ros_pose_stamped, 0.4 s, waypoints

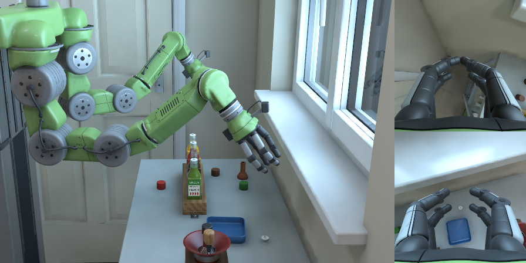R 690 -267 238, 62 -15 -77, -23 -97 1, 36, tips 19 -26 146, 18 26 147, -18 26 147, -18 -26 147. L 552 511 236, 56 24 -79, 39 -92 0, 0, tips 18 6 145, 18 -7 145, -18 -24 147, -18 24 147. Base. Camera 501 -1450 719, 0 95 -32, 100 0 1
right_pose: {position: {x: 0.6897, y: -0.2667, z: 0.2382}, orientation: {x: 0.934, y: -0.105, z: 0.339, w: 0.042}}
right_gripper: {position: 0.0360}
right_thumb: {thumb_x: 0.0186, thumb_y: -0.0264, thumb_z: 0.1464}
right_index: {index_x: 0.0184, index_y: 0.0256, index_z: 0.1468}
right_middle: {middle_x: -0.0184, middle_y: 0.0262, middle_z: 0.1466}
right_ring: {ring_x: -0.0184, ring_y: -0.0263, ring_z: 0.1467}
left_pose: {position: {x: 0.5517, y: 0.5107, z: 0.2364}, orientation: {x: -0.928, y: -0.187, z: -0.315, w: 0.063}}
left_gripper: {position: 0.0000}
left_thumb: {thumb_x: 0.0184, thumb_y: 0.0060, thumb_z: 0.1454}
left_index: {index_x: 0.0184, index_y: -0.0072, index_z: 0.1452}
left_middle: {middle_x: -0.0184, middle_y: -0.0242, middle_z: 0.1467}
left_ring: {ring_x: -0.0184, ring_y: 0.0243, ring_z: 0.1467}
base: {forward: 0.0000, left: 0.0000, turn_left: 0.000}

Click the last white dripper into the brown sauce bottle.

right_pose: {position: {x: 0.6866, y: -0.2696, z: 0.2396}, orientation: {x: 0.933, y: -0.106, z: 0.341, w: 0.040}}
right_gripper: {position: 0.0354}
right_thumb: {thumb_x: 0.0187, thumb_y: -0.0258, thumb_z: 0.1464}
right_index: {index_x: 0.0184, index_y: 0.0258, index_z: 0.1470}
right_middle: {middle_x: -0.0184, middle_y: 0.0269, middle_z: 0.1467}
right_ring: {ring_x: -0.0184, ring_y: -0.0262, ring_z: 0.1467}
left_pose: {position: {x: 0.5489, y: 0.5077, z: 0.2397}, orientation: {x: -0.928, y: -0.185, z: -0.317, w: 0.064}}
left_thumb: {thumb_x: 0.0186, thumb_y: 0.0037, thumb_z: 0.1443}
left_index: {index_x: 0.0184, index_y: -0.0047, index_z: 0.1440}
left_middle: {middle_x: -0.0184, middle_y: -0.0235, middle_z: 0.1468}
left_ring: {ring_x: -0.0184, ring_y: 0.0239, ring_z: 0.1464}
base: {forward: -0.0014, left: -0.0007, turn_left: -0.001}
